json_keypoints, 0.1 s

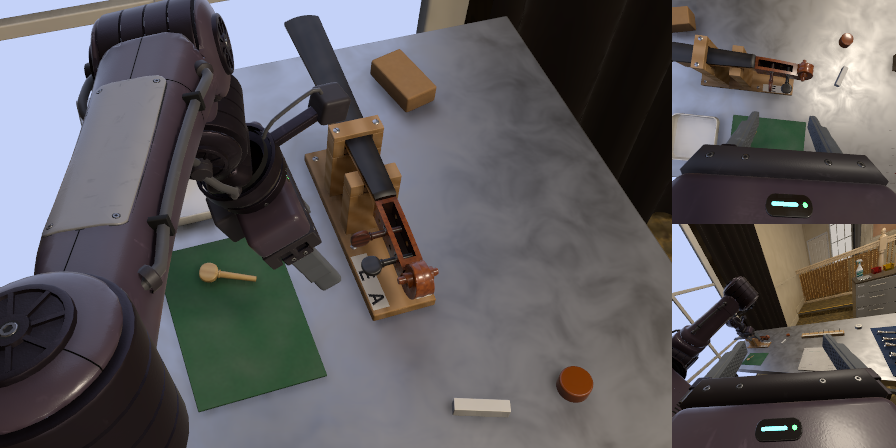R 412 -39 391, 22 97 -8, 95 -23 -23, 110. L 255 604 142, 25 37 -89, 83 -55 0, 70. Camera 537 186 832, -32 52 -80, 81 58 6
{"right": {"points": [385.7, -155.7, 400.6, 350.2, -24.0, 405.2, 473.3, -54.0, 375.9]}, "left": {"points": [225.6, 559.4, 249.0, 292.9, 579.1, 141.6, 217.7, 629.0, 141.6]}}

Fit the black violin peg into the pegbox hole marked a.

{"right": {"points": [385.9, -155.5, 400.5, 350.5, -23.8, 405.1, 473.5, -53.9, 375.8]}, "left": {"points": [224.5, 557.6, 254.7, 290.5, 575.0, 146.1, 215.2, 625.0, 146.0]}}
